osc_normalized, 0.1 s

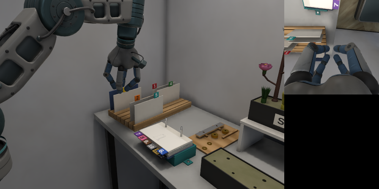R 668 161 204, -1 26 -97, -74 65 18, 25, tips 0 -22 157, 22 0 158, 0 22 157, -22 0 158. Base. Camera 274 -504 471, 55 75 -37, 80 -60 -2

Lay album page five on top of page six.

[0.000, 0.000, 0.000, 0.000, 0.000, 0.000, 0.70, 0.000, 0.000, 0.000, 0.000, 0.000, 0.000, 0.000, 0.000, 0.000, 0.000, 0.000, 0.000, 0.173, 0.000, 0.000]
